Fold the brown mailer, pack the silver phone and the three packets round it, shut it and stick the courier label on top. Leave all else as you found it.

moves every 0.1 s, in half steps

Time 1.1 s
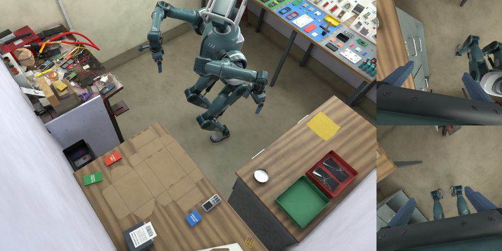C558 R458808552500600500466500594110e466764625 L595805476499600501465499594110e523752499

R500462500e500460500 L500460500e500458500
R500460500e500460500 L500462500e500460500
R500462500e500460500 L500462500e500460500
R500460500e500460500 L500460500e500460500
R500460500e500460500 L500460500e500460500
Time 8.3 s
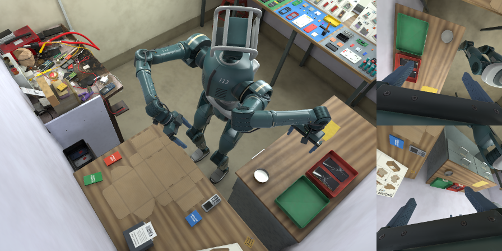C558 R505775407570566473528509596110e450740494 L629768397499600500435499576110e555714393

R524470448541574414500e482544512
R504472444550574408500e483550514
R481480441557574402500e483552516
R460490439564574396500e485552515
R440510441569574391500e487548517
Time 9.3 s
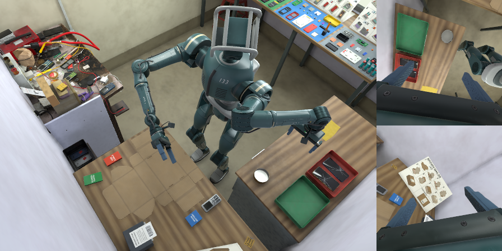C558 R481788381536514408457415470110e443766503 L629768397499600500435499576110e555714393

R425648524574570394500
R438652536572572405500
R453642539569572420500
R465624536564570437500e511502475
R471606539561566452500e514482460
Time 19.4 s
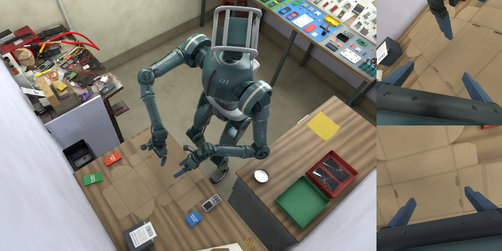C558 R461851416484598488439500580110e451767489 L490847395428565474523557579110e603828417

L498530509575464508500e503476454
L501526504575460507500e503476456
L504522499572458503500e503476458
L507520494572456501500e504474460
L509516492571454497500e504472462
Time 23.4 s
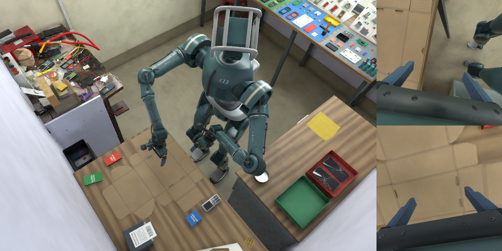C558 R461851416484598488439500580110e451767489 L522855435464593505578528557110e577776373

L502490469496492501500e511476494
L500490471496494501500e513478493
L500490473498494500500e511478496
L501492477498494500500
L502492481498494498500
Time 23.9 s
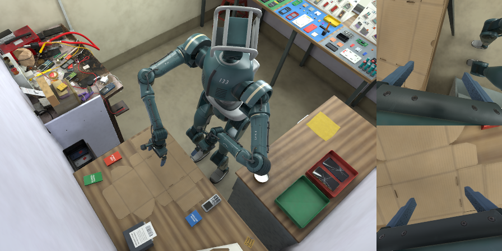C558 R461851416484598487439500580110e451766489 L522852427463593499574529561110e580771371

L501492484498496498500
L499494486498496500500e502486498
L500496490
L500496492498498500500
hold
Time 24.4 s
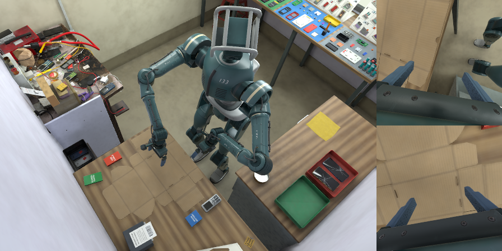C558 R461851416484598488439500580110e451767489 L522851424464593497572530563110e582768371

hold
L500500498
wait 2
R500504500500500500490 L500502500500498502490
R498524498 L500508500495498507500
R495546497500500500481 L502516500490498512482
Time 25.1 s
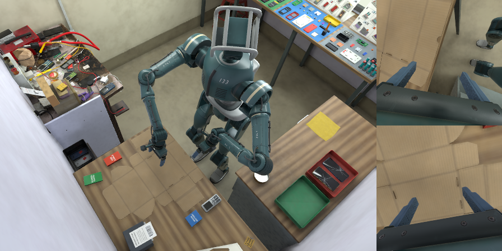C558 R460854416484598488439500580096e451768489 L522852424460592494570534563096e582769371

R497556497 L502518500489496515500e512544508
R497556497498498500488 L500518500487496517489e521554510
R495556495 L500520500487496517500
R495556497 L500520498487496517488
R498552498 L500520498487496517500
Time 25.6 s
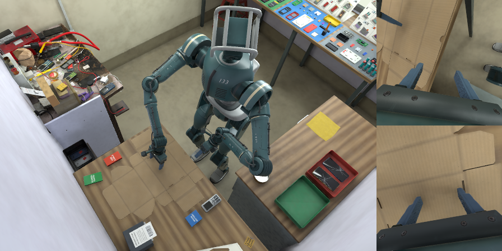C558 R459868415484598487439500579079e455778487 L522857424449584483562550561071e586781373

R502546502 L502520500489496517489
R517528513e505508497 L502518500489496517500e514542516
R534524525 L500520500489496515489e521548520
R549526537 L498520498487496515500
R551526540503500495500 L500518498489496515500
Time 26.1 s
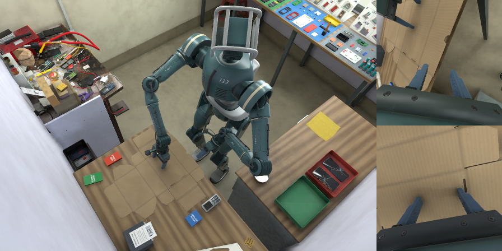C558 R464871419482597486439500579079e455778487 L523862424437572471550567556050e589793378

R540526532 L500510500494498509500
hold
R515526515
hold
R515526515 L500500498
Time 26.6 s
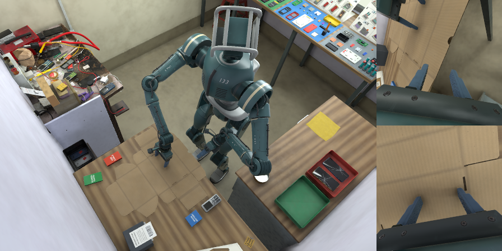C558 R466871420481597485439500579079e455778488 L523863424435569469547569555050e589795379

R523524520 L501500496
R527524523
R523524522 L502500498
hold
R511524512
hold
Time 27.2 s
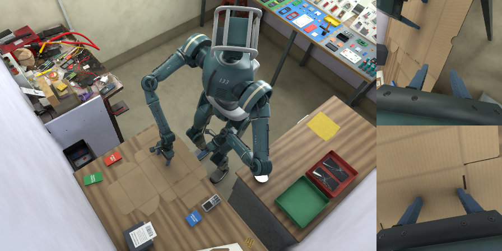C558 R469871422482597485439500579079e454778489 L523863423435569469548569555050e590795379

R510524510 L496504499
R505526505 L482518492
R500528502 L468532484500502500500
R500528500 L461540480
L461534480
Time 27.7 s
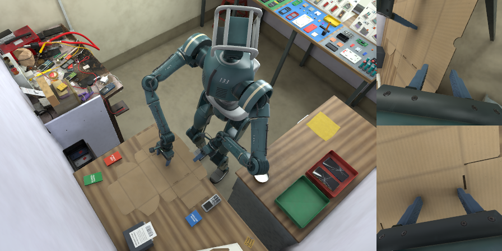C558 R469871422483598487439500579079e454778489 L517870420434569470548569554050e587796380

L472500482503500495500
L478464484507502492500e492460479
L478448482510504488500
L471448478513504483500
L463452471514504481500
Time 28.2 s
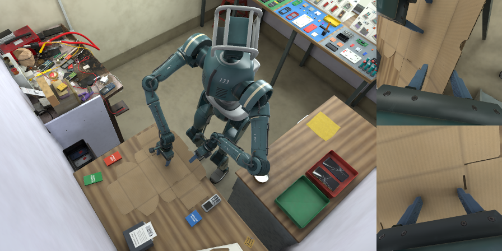C558 R469871422483598487439500579079e454778488 L511860416442579478557558558051e584786375

L458460466514504481500
L452470459515504483500
L450480457513504483500e471444490
L448490458511504485500e462452496
L446502456511504485500e457462501
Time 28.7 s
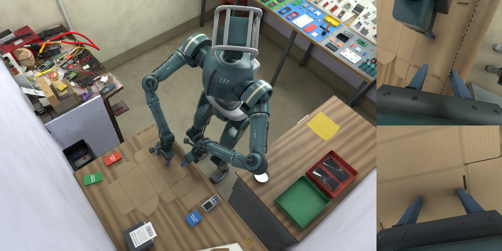C558 R469871422483598487439500580079e455779488 L500855407455589491568540561050e577771372

L446516458510502488500e452476506
L451524461506502491500
L470520474
L489508486501500496489
L506502501508502488500
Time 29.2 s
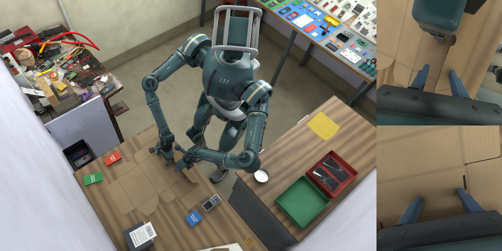C558 R469871422483598487439500580079e455778488 L493858402463593498572530563041e569767373

L517498511514506479482
L529498522515508476500
L537502529515506476485
L542520536510506471500
R498522502502500498486 L539536539506506470482
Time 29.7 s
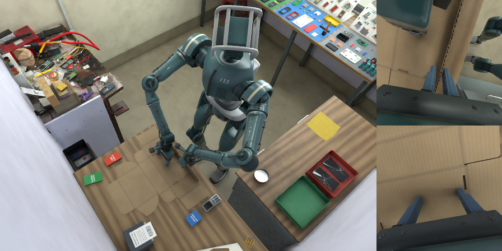C558 R469871422483598487439500580079e455778488 L502859410485598511580505560012e566764373

R485494505501500494500 L524530526502504479500
R472468514498500488476 Le485500505
R472460541495500487500
R482474577497500486480e448468581
R485488593497500484500e452476590
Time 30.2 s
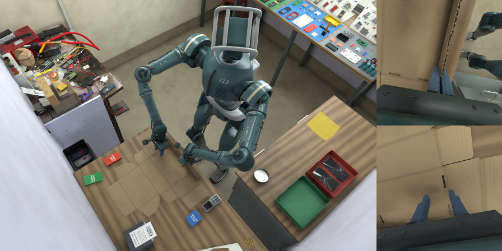C558 R463865434494599485440508580039e446773500 L503861412491599511580501560003e562765374

R485492595497498484480e459484597
R485492595497498484500e466484601
R487492595497500484485
R491492592497500486500
R499494590497498486486
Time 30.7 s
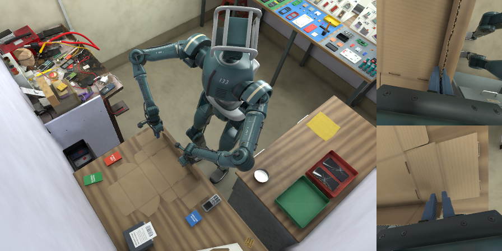C558 R460862459507598481441519578009e437769528 L503861412491599511580501560003e562765374

R535496578502498489500
R566500562505498493500e501500535
R550502534e501500512
R519502510502500498500
hold
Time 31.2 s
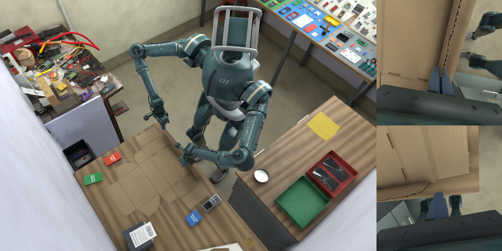C558 R469862470512598483441521578000e437769538 L503861412491599511580501560003e562765374

hold
R527502484
R546502468
R517500455
R469498449
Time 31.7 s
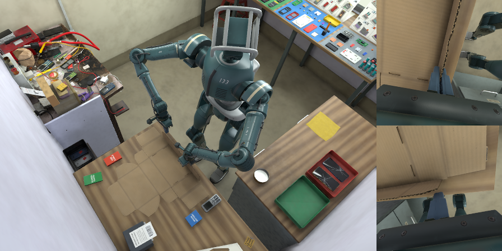C558 R473862463512598483441521578000e437771531 L503861412491599511580501560003e562765374

R451498443e502494461
R458500437e503492454
R477500431e507502447
R495498427e512508440
R516498431
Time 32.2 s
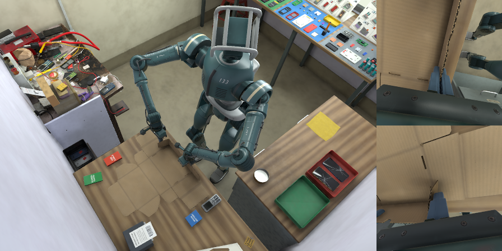C558 R467862445513598484441521578000e439771518 L503861412491599511580501560003e562765374

R534500438
R552500454
R559500471
R555502488
R541502501
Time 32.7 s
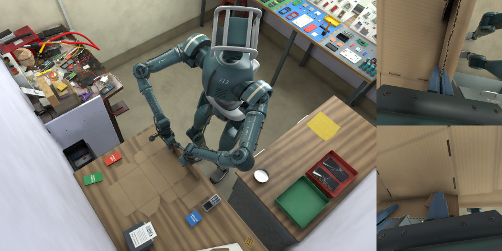C558 R480862437512598483441521578000e443774506 L503861412491599511580501560003e562765374

R522502506
R502500500e500494498
R468496476491500496500e497496505
R435492453481502496513e492504522
R418490462478504494500e489504533
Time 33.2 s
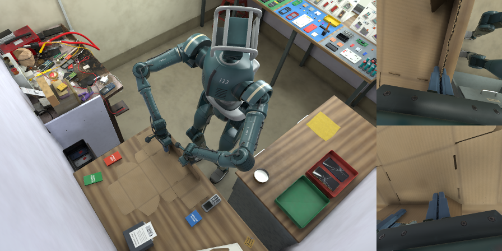C558 R473861431514596474443529577006e443774507 L504861412491599512581500559003e562765374

R421490482480504494523
R422488498480504494500
R424490506481504496519
R422490508481502496500
R424490506481502496518
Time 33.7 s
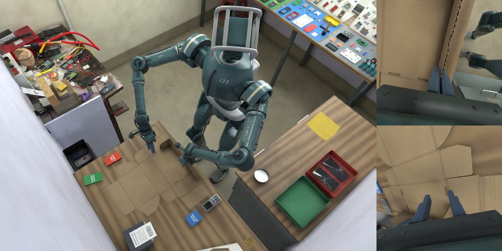C558 R451858431518589457447545572043e439776520 L504861412491599512581500559003e562765374

R424488506483504496500
R424488508482504494518
R424490508480502494500
R430494507483502496500 L502504500502498500500
R459508500487502497500 L503498497505498503500
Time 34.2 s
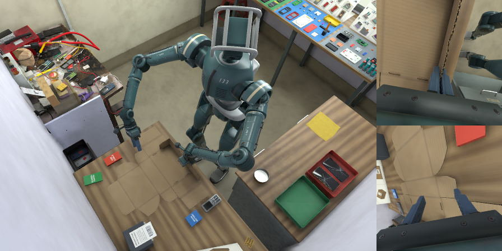C558 R432856433521580443452559565065e440782530 L504861412491599512581500559003e562765374

R489524494491500496500 L503490495509498506500
R504532491491500496500e510528492 L503484495514498507500
R510530488493500495500e510524488 L503482495514500507500
R524518468495500497500e509516474 L502490498508500507500
R536504449500500500492e506504460
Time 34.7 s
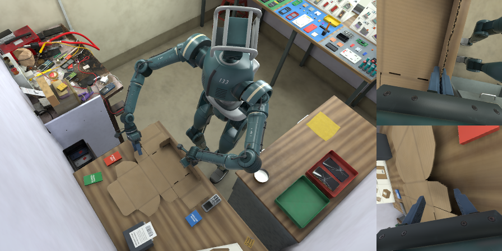C558 R435862427524575439454565561063e442789527 L504858411485597520580500560003e569765372

R529498461503500503500e501492467 L500508502497500497500
R512498487505500505491 L497514505492500493500
R502498498507500505500 L495518507490502492500
R503496497509500506500 L495518507488502492500
R513486483515494513500 L498512502492502493500
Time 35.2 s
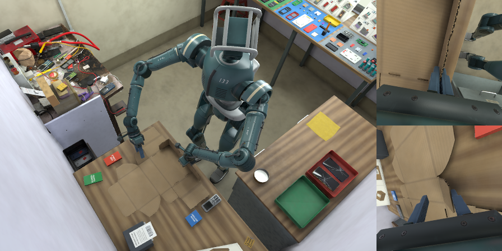C558 R438861424520581444450557565050e442785521 L504861412491599512580500560003e563765374

R526478470523488520500
R533480462525486523500
R535492462525484523500
R535504464525480521500
R535514464523478522500
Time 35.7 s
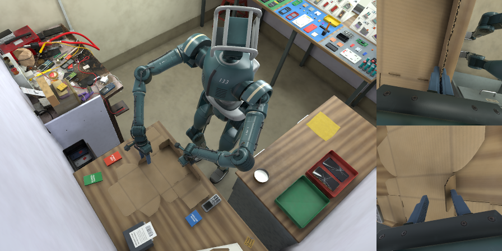C558 R447859414509594466430530565050e445776502 L504861412491599512580500560003e562765374

R532524467520474518500
R529530473516470517500
R523538481512468516500
R520540488509468514500e534516460
R513536495506468511500
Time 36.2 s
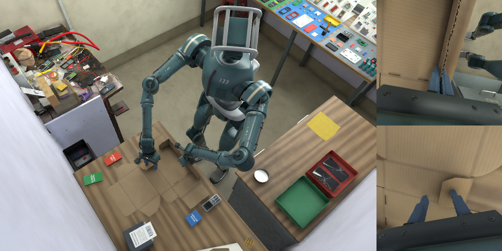C558 R453867409502598479413512547050e456779487 L504861412491599512580500560003e562765374

R506528501504470509500
R502516502501482506500
R500508500500494502500
R498506500
hold
hold
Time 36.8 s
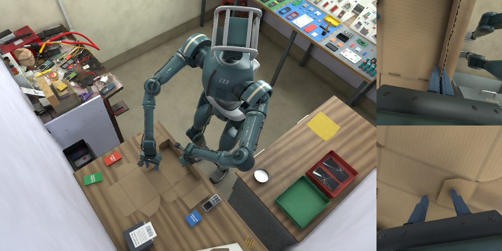C558 R454870409500598481406507534050e458781485 L504861412491599512580500560003e562766374

R514480517500486500500
R530454537500470502500
R538444543500462502500
R540450543502462502497e467450536
R539462541502464502500e475458528
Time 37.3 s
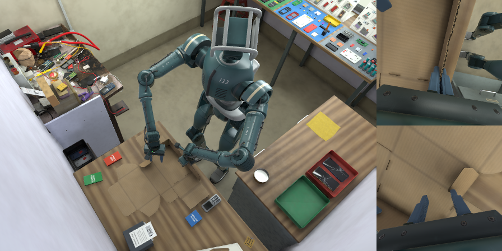C558 R461861416503598482401505513050e449771493 L504861412491599512580500560003e562765374

R537474541502462502500e481470525
R537482541503462503500
R537482541503464503497
R538482543502462502500
R537482541500462502500
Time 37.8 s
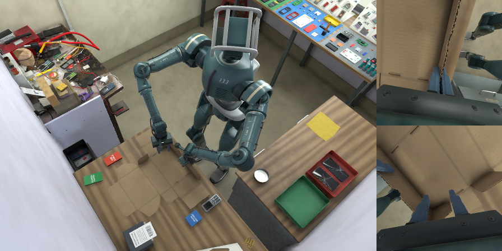C558 R471854427506599485403502478044e445764499 L504861412491599512580500560003e562765374

R537484541501462504500
R537482541503464503496e494474509
R537482541502464502500
R535488538502466502489
R523520520502478502500
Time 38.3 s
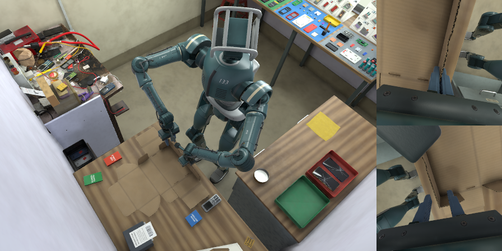C558 R482849440508599488418500443031e443759503 L504861412491599512580500560003e562766374

R512556499502492500487
R506572491
R504568491e514536479
R503540495e510522488
R502512498e503510497
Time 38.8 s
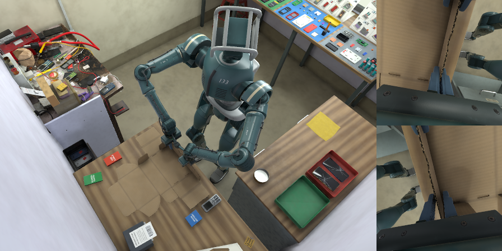C558 R484863439509599489420501440018e446768498 L504861412491599512580500560003e562765374

hold
R498500500498500500481
hold
R500500500
hold
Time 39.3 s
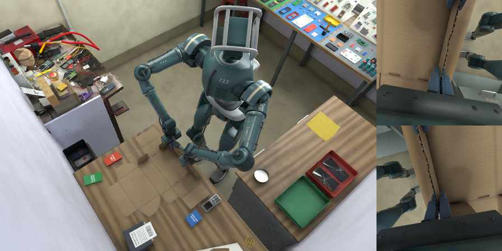C558 R484863439508599488420500440005e445768499 L504861412491599512580500560003e562765374

L502506500
hold
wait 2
R500500498500500502500 L502506500500500498516
hold
hold
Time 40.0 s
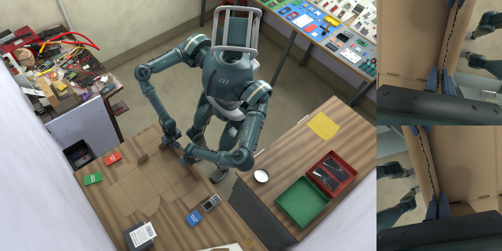C558 R485863439508599488420499440002e446768498 L504862412492599511580500560015e562766375

hold
L508498490500500500507
L520498471
L532498456500500500509
L535496454e544488487
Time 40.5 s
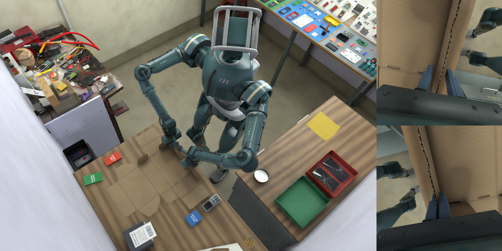C558 R485863439508599488420499440002e446768498 L508862407492599511580500560034e567765373

L534496448502498502503e548490488
L530498440507492503500e565508488
L527500437509486502503e570518491
L524500438509482502500e554508495
L503500448508478500500e526506499
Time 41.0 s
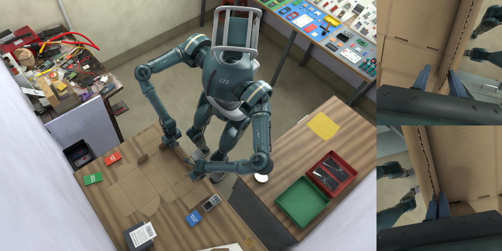C558 R485863439508599488420499440002e446768498 L515861393489598515575498566040e583765370

L476500464505472497500e494508501
L461502480505468495500e466504503
L453502490503466495500e458504505
L451502500503466493500
L455502510503466493500
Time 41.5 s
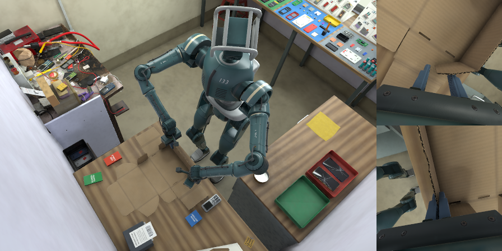C558 R484863439508599488420499440002e446768498 L508861386488598517554492584040e576767371

L461502519503466495500
L465500530503466495500
L474500540503466495500
L486500550505468495500
L498502549505468495500e482492504
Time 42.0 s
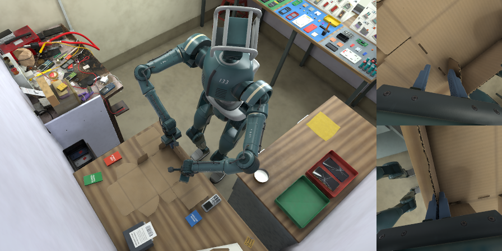C558 R484863439508599488420499440002e446768499 L499862393488598517525487596040e568768373

L507502541505466493500
L511500534503474495500
L514500530502488498500
L512500520
hold
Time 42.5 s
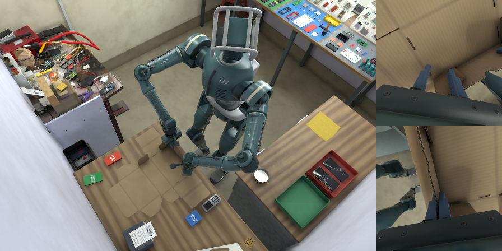C558 R485863439508599488421499438002e445768499 L501862403488598517503484599039e567767373

L487500495504494501500
L460498474513482505500
L445494452518472508503
L449490441520470508500
L462490438518470508508
